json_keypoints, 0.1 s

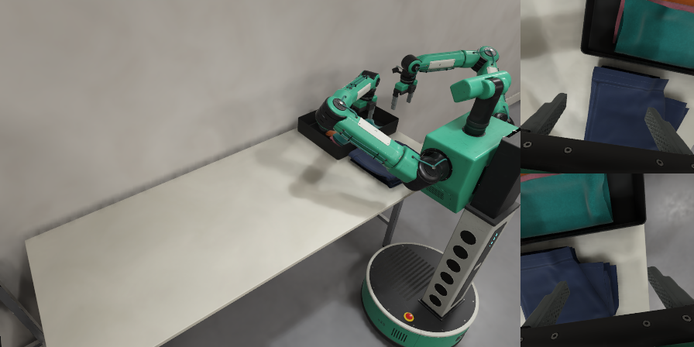R 498 -176 1089, 0 0 -100, -1 -100 0, 106. L 504 100 1094, 1 0 -100, 0 -100 0, 105. Base. Camera -452 1302 2039, 64 -41 -65, -57 -82 -3
{"right": {"points": [497.8, -177.0, 1209.4, 498.6, -113.7, 1089.6, 497.7, -239.2, 1089.1]}, "left": {"points": [503.1, 100.5, 1213.5, 504.4, 37.7, 1093.6, 504.3, 163.1, 1093.4]}, "base": [0.0, 0.0, 0.000]}

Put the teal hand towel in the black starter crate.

{"right": {"points": [463.3, -176.4, 1221.6, 463.0, -110.6, 1102.2, 462.1, -240.0, 1101.1]}, "left": {"points": [467.5, 111.2, 1226.8, 468.7, 46.0, 1106.9, 468.6, 176.0, 1106.7]}, "base": [0.0, -0.2, 0.000]}
